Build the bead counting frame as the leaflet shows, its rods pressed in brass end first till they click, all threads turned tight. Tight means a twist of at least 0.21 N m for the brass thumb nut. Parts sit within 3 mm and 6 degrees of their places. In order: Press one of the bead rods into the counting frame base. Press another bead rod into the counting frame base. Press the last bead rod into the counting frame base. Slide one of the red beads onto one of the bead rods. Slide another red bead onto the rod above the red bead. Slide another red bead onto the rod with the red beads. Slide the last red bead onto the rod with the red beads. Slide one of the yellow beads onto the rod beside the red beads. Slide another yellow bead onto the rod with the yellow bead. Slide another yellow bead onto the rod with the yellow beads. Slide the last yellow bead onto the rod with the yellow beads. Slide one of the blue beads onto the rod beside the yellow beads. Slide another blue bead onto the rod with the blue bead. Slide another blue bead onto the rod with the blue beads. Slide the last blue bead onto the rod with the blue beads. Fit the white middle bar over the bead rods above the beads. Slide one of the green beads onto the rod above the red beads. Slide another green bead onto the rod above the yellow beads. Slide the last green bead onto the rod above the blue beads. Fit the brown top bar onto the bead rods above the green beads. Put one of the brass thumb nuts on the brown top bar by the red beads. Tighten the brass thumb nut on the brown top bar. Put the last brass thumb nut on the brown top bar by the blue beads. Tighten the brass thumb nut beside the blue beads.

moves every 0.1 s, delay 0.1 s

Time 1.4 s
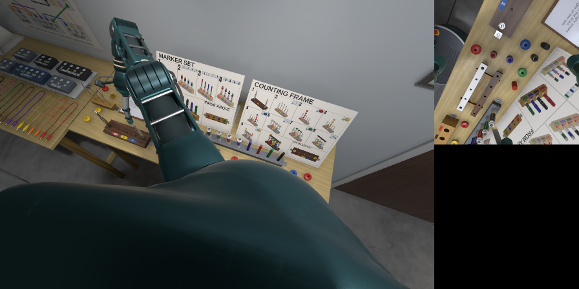C565 R428649358500600500534500594148t500416653i573542653m427542653e464582317 E520565

hold
E498490
E492466
E486438
E482420
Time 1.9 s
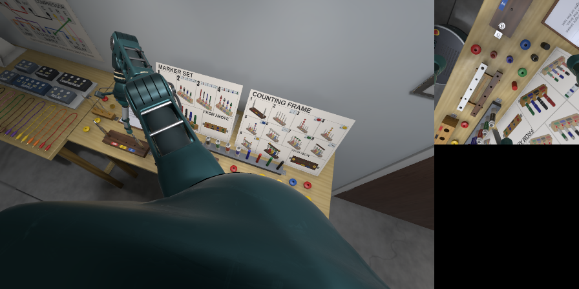C561 R426650356500600500533500595148t500416653i573542653m427542653e463583315 E519561

E483424
E489448
hold
hold
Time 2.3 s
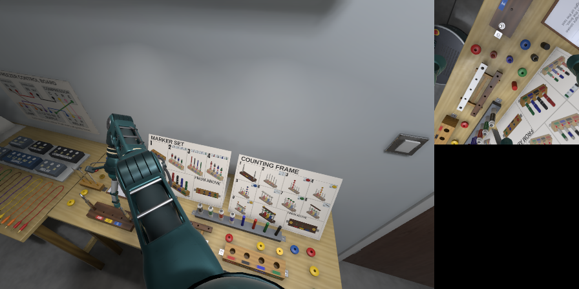C544 R418657348500600500526500596148t500416653i573542653m427542653e457589310 E515544

hold
hold
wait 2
R504507502500503500500t500503500i498499500m502499500
R509516504500508500500t500508500i493496500m507496500
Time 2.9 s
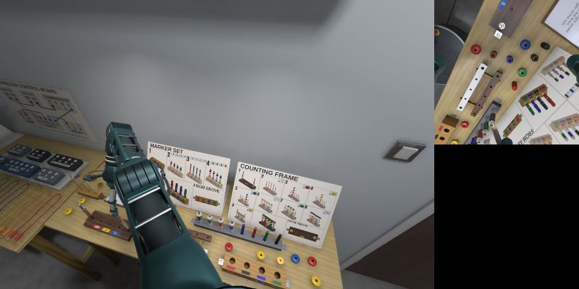C543 R417657347500600500526500597148t500416653i573542653m427542653e457590309 E515543

R520529505500514500500t500512500i490494500m510494500
R529538506500520500500t500510500i491495500m509495500
R538542502499523500500t500508500i491495500m509495500
R544539498500524500500t500505500i491495500m509495500
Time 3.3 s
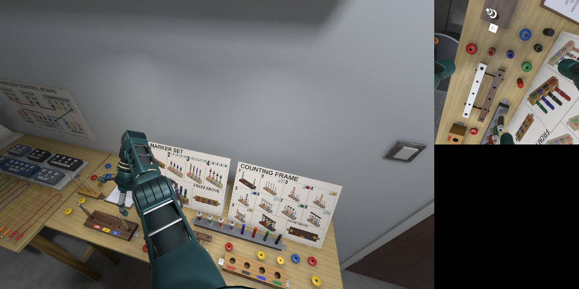C543 R427671349500600499549500587126t500429653i562536653m438536653e469611306 E515543

R550536491500525500500t500505500i491495500m509495500
R554532484500525500500t500506500i491495500m509495500
R556527477501525500500t500507500i491495500m509495500
R557521472501524500500t500508500i490494500m510494500
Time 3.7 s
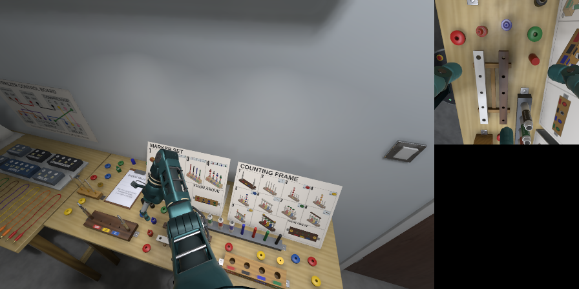C543 R446684345500600499574501567107t500435653i552530653m448530653e482631296 E515543

R555516467501523500500t500508500i490494500m510494500
R552513465501521499500t500508500i490494500m510494500
R545512466500518499500t500508500i490494500m510494500
R535510471500514499500t500508500i489494500m511494500
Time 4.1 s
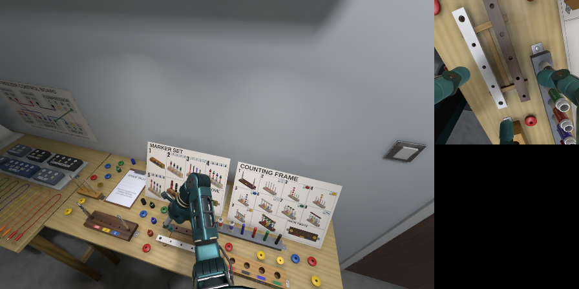C543 R470692332499600500593500537083t500445653i541524653m459523653e497648274 E515543

R524509480500510499500t500510500i489494500m511494500
R515507488499506499500t500512500i489494500m511494500
R508504495499503500500t500512500i489493500m511493500
R503501499t500513500i493496500m507496500
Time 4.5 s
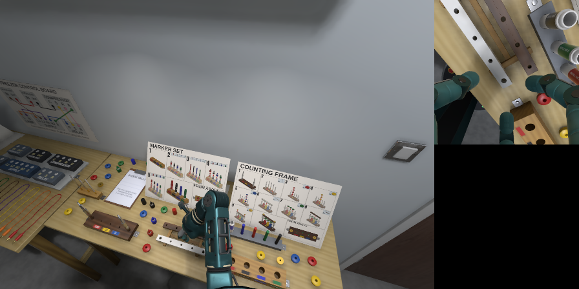C543 R482696322500600500598500522055t500457653i528516653m472516653e501653262 E515543

Rt500513499i494497499m506497499
Rt500513499i496498499m504498499
Rt500505498i491495497m509495497
Rt500499500i499500500m501500500
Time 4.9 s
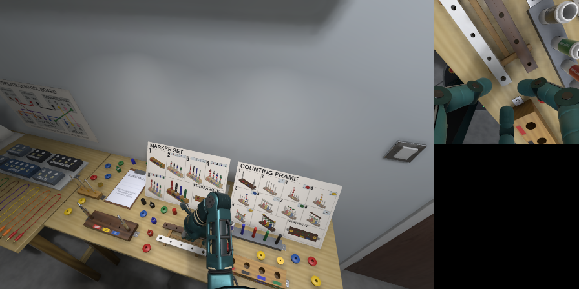C543 R482696322500600500598500521032t500473652i520512652m480512652e502653261 E515543

Rt500503501i500500501m500500501
Rt500510497i490494495m510494495 B500500502
Rt500501500i501501500m499501500 B500500506
Rt500501500i501500500m499500500 B500500514
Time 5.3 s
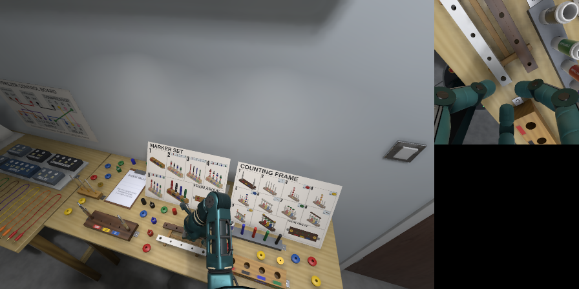C543 R482696322500600500598500521022t500479652i516509652m484509652e502653261 E515543

Rt500498502i506504503m494504503 B500500522
R499500500 B500500529
B500500536
B500500542
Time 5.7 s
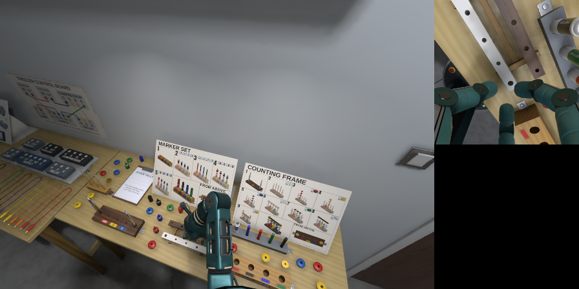C543 R482696322500600500598500521024t500479652i517510652m483510652e502653261 E515543

B500500549
B500500555
B500500560
R499500500 B500500564
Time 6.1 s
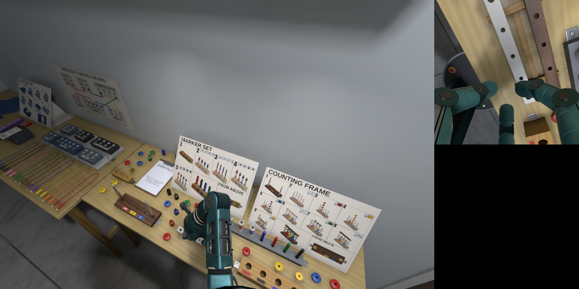C543 R482696322500600500598500521025t500479652i518510652m482510652e501653261 E515543

B500500569
R500500500500499500500 B500500573
R500500500 B500500577
B500500579
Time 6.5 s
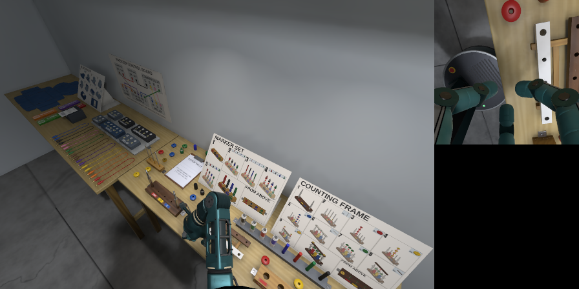C543 R482696322500600500598500521025t500479652i518510652m482510652e502653261 E515543

B500500582
B500500583
B500500584
B500500584
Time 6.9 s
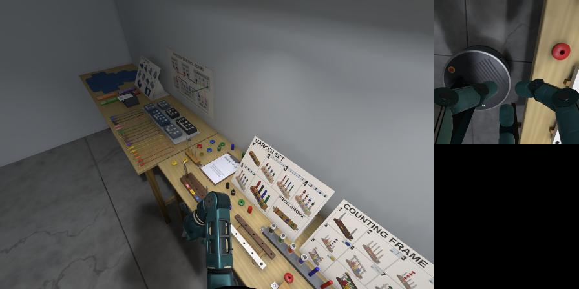C543 R482696322500600500598500522025t500479652i518510652m482510652e502653261 E515543

B500500584
B500500583
B500500582
B500500579
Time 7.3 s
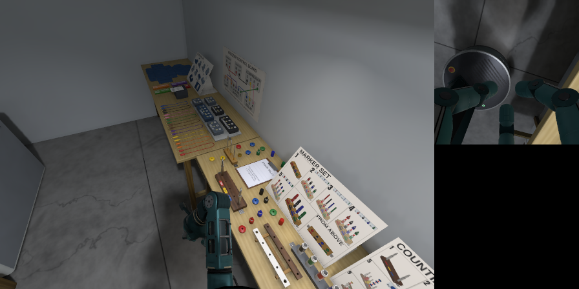C543 R482696322500600500598500522025t500479652i518510652m482510652e500653262 E515543

B500500576
B500500572
B500500568
B500500564
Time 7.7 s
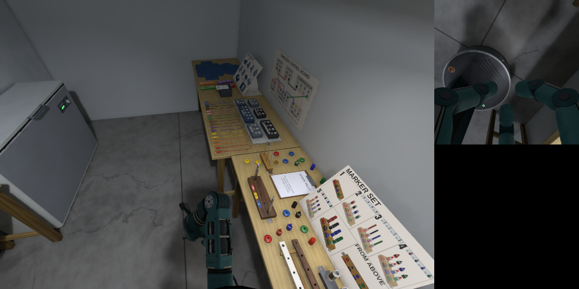C543 R482696322500600500598500522025t500479652i518510652m482510652e501653262 E515543

B500500559
B500500553
B500500546
B500500540
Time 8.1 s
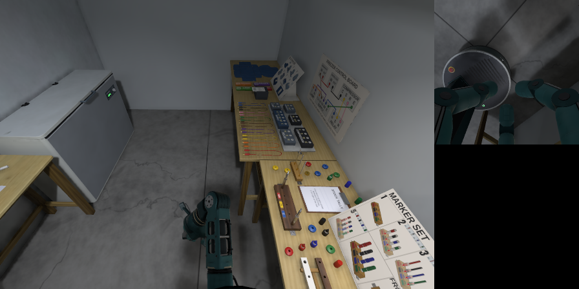C543 R482696322500600500598500522025t500479652i518510652m482510652e502653261 E515543

B500500533
R501500500 B500500526
B500500519
B500500512
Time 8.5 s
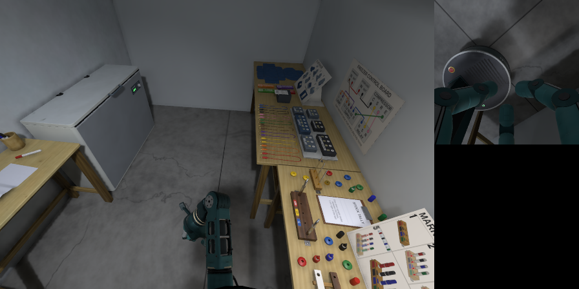C543 R482696322500600500598500522025t500479652i518510652m482510652e502653261 E515543

R501500500500501500500
B505500501
B513500499
B523500499
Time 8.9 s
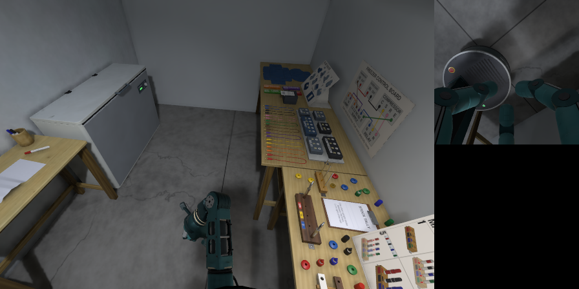C543 R483696322500600500598500521025t500479652i518510652m482510653e502653263 E515543

B531500499
B540500500
B548500500
R500500501 B554500500
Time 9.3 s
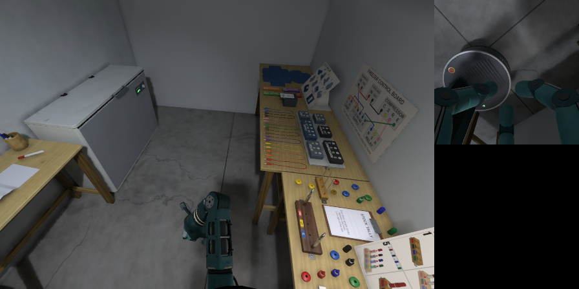C543 R483696322500600500598500521025t500479652i518510652m482510653e502653262 E515543

B559500500
B564500500
B567500500
B569500500
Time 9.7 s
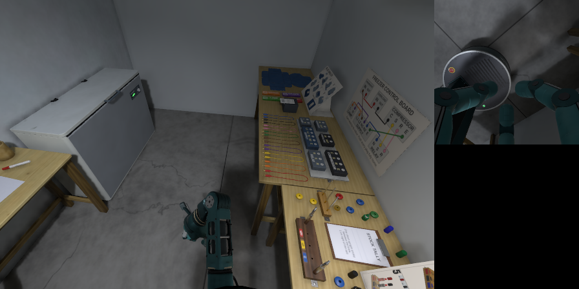C543 R482696322500600500598500521025t500479652i518510652m482510653e502653262 E515543

B570500500
B569500500
B567500500
B564500500
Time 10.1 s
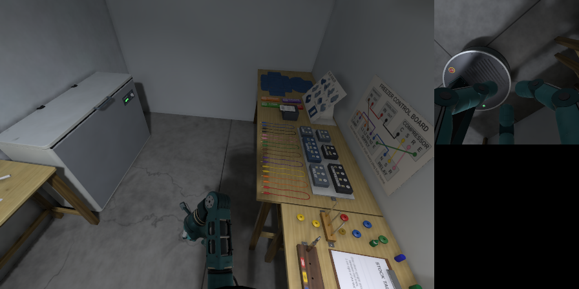C543 R482696322500600500598500521025t500479652i518510652m482510653e502653261 E515543

B559500500
B553500500
B547500500
B539500500
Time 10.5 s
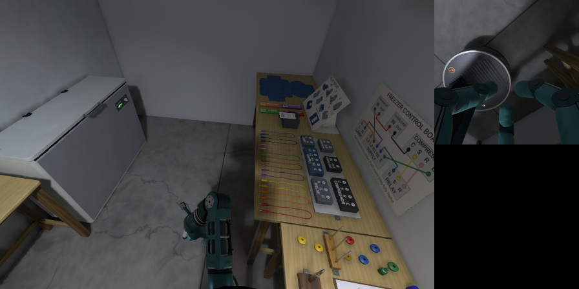C543 R482696321500600499598500521025t500479652i518510652m482510653e501653261 E515543

B531500500
B522500500
B512500500
B504500497
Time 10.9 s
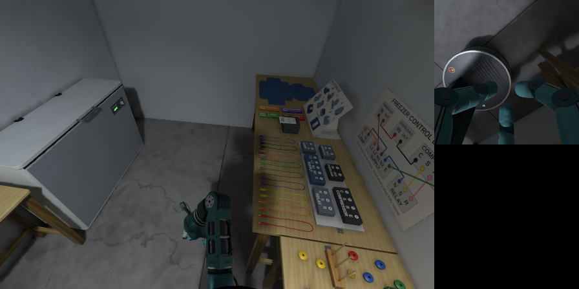C543 R482696321500600499598500521025t500479652i518510652m482510653e501653261 E515543

B500500487
B499500471
R501500500 B500500455
B500500443
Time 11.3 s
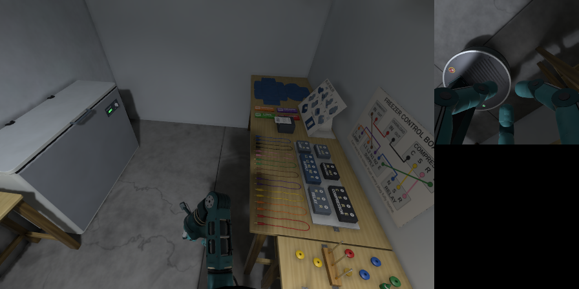C543 R483696322500600500598500521025t500479652i518510652m482510653e502653262 E515543

R502501501 B500500435
R501500500 B500500432
B500500433
B500500439
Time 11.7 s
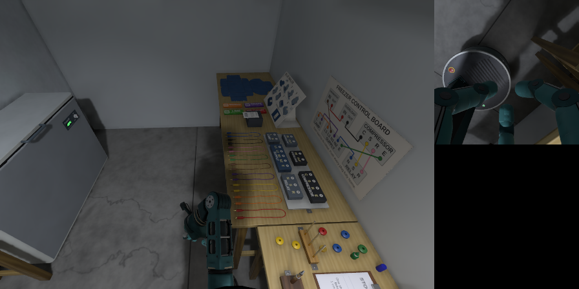C543 R483696322500600500598500521025t500479652i518510652m482510653e502653261 E515543

B500500449
B500500463
B500500479
R499500500
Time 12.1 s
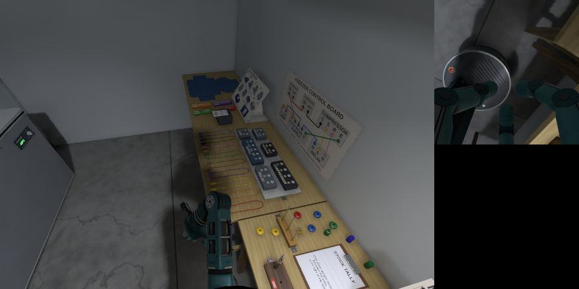C543 R483696322500600500598500521025t500479652i518510652m482510653e502653261 E515543

hold
hold
hold
R500500500
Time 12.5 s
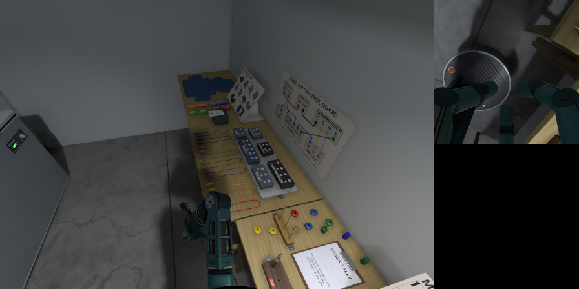C543 R483696322500600500598500521025t500479652i518510652m482510653e502653261 E515543

hold
hold
E493502
E472505
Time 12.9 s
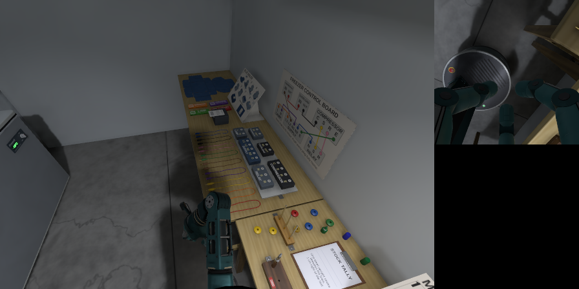C543 R482696322500600500598500521025t500479652i518510652m482510653e502653261 E515543

E440511
E406517
E381522
E370523
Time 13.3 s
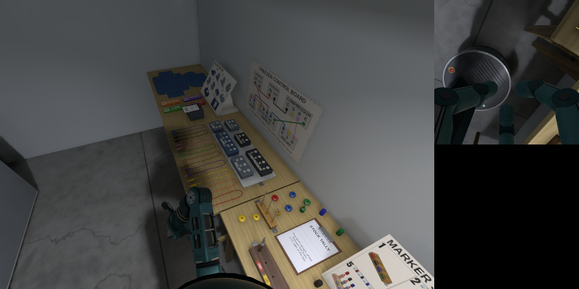C545 R463695317500600500591500540025t500479652i518510652m482510653e495652261 E503545

E375522
E395519
E429513
hold
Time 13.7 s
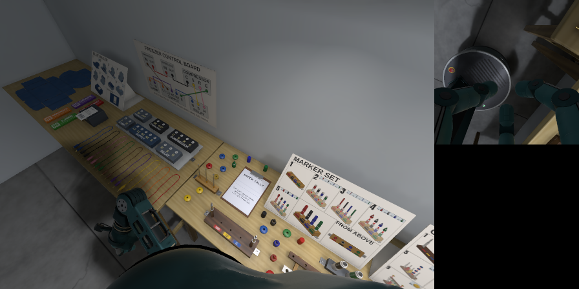C551 R420693284500600500554500584025t500479652i518510652m482510653e477650254 E470551

hold
hold
hold
hold
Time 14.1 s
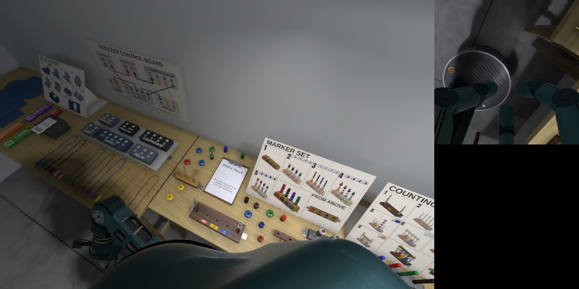C552 R416693277500600500547500588025t500479652i518510652m482510653e475649253 E465552

hold
R501500501
R504499508500503500500
R508499517500507500500
R514497530500511500500
R521496542501515501500
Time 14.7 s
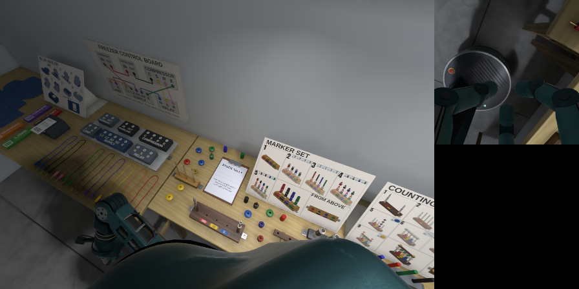C552 R418692280500600500551500586025t500479652i518510652m482510653e475649254 E465552

R525495548501518501500
R526494549501518500500
R527492548501517500500
R527491547501517500500
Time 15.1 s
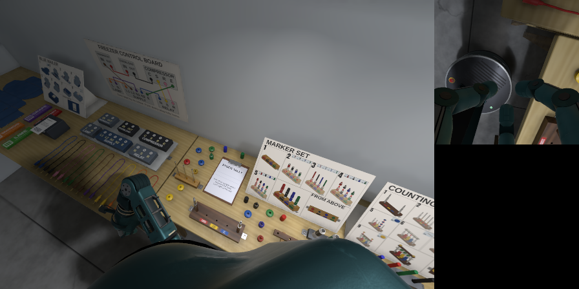C552 R427690300499600500571501571025t500479652i518510652m482510653e477648260 E465552

R528490547501516499500
R530489546501516499500
R531487545501515500500
R531486543500515500500
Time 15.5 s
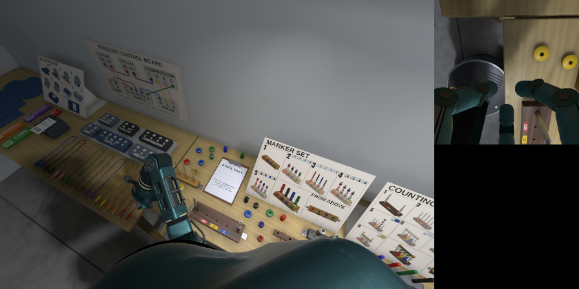C552 R440686320499600501586500551025t500479652i518510652m482510653e480646270 E465552

R532484542500514499500
R533483541500513499500
R535484540500513499500
R536486538500512499500
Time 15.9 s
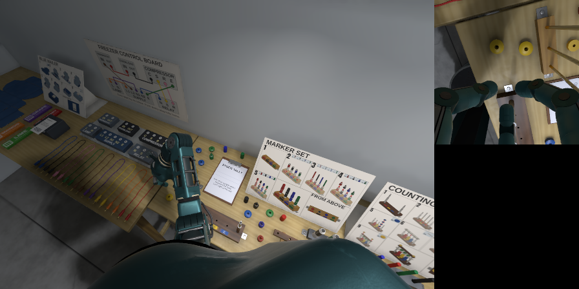C552 R454679339499600501595501532025t500479652i518510652m482510653e483640282 E465552

R534491535500511499500
R530497529500509500500
R520504519500506500500
R510508509
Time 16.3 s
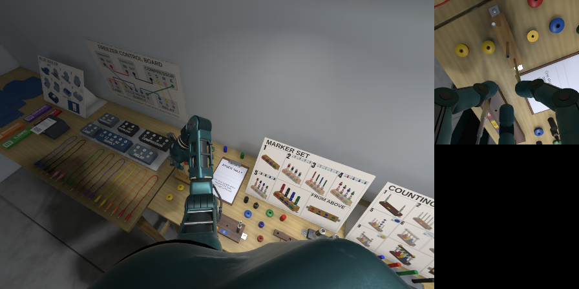C552 R469675354500600500599500516025t500479652i518510652m482510653e489633292 E465552

R503506503
hold
hold
hold
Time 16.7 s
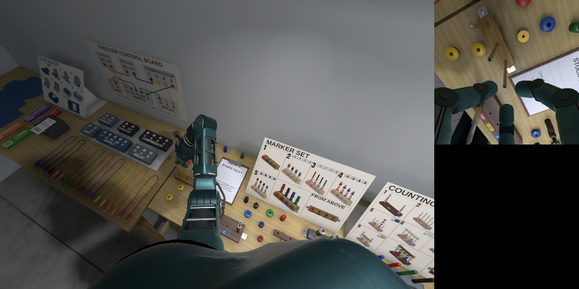C552 R472678356500600500599500514025t500479652i518510652m482510653e491632294 E465552

R500508498
R500518497
R500531497
R499540499t500503500i498499500m503499500
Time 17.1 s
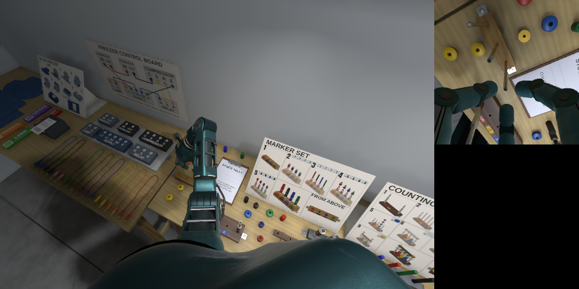C552 R471681355500600500599500514025t500479652i518510652m482510653e490633293 E465552

R500541500t500502499i498499499m502499499
R500535500t500505498i493496497m507496497
R500524500t500501500i499500500m501500500
R500515500t500503499i496497498m505497498
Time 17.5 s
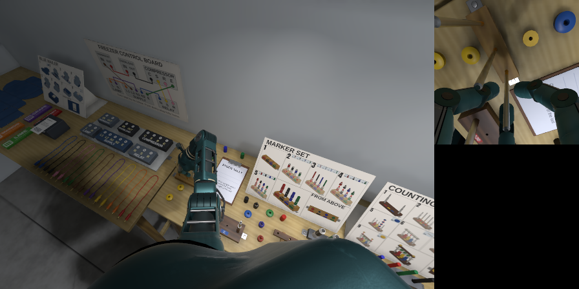C552 R471698355500600499599500514019t500482651i515509651m485509652e491633292 E465552

R500507500t500507498i492495496m509495496
Rt500499501i502501501m498501501
Rt500501500i498499500m501499500
Rt500498502i504502503m496502503
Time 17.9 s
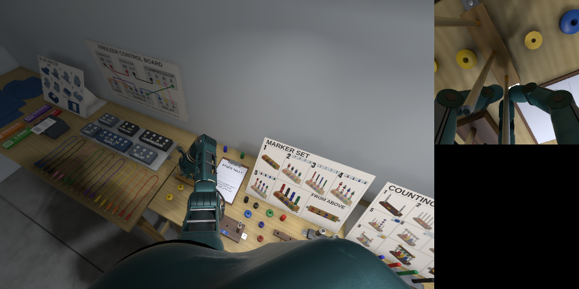C552 R471702355500600500599500514010t500485651i511507650m489506650e491633293 E465552

Rt500503501i499500502m501499502
Ri499499502
Rt500504501i497498501m503498501
Rt500505500i496497500m504497500
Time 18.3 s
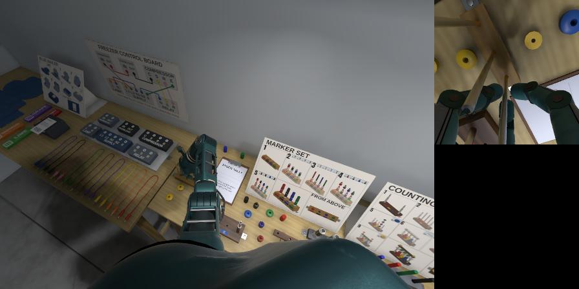C552 R471702355500600500599500514010t500487652i512507653m489507653e490633293 E465552

Rt500505500i495497500m505497500
Rt500506500i495497500m505497500
Rt500503498i496498497m504498497
Rt500507495i490494493m510494493
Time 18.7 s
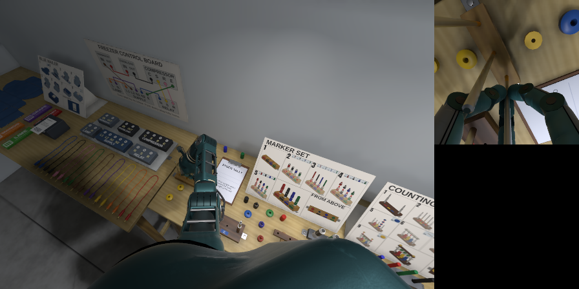C552 R471702355500600500599500514003t500491653i509505654m492505654e490633293 E465552

Rt500511493i485491489m515491489
Ri485491490m515491490
Rt500511494
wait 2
R500491500
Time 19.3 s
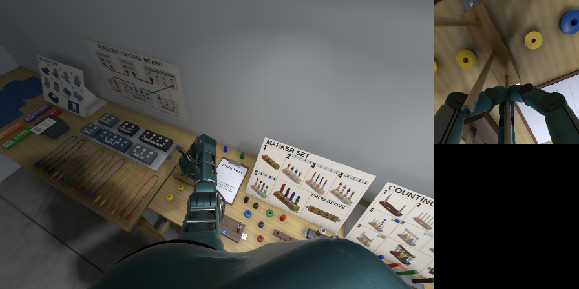C552 R471702355500600500599500514001t500492652i508505652m493504652e490633293 E465552

R500482500
R500470500
R500462499
R503467496500501500500
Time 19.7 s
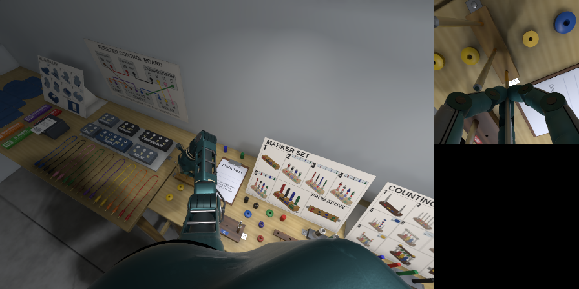C552 R471692355500600500599500514001t500492652i508505652m493504652e491634291 E465552

R508479491
R518493479500502500500
R527502468500504500500
R532508460501505500500
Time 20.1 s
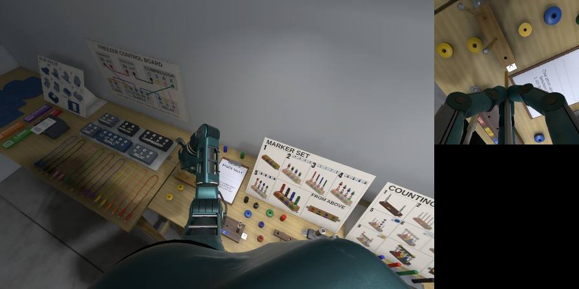C552 R475685351500600501599500512001t500492652i508505652m493504652e492637287 E465552

R533508458502504501500
R533509457502504501500
R530509458501505500500
R518510457501504499500
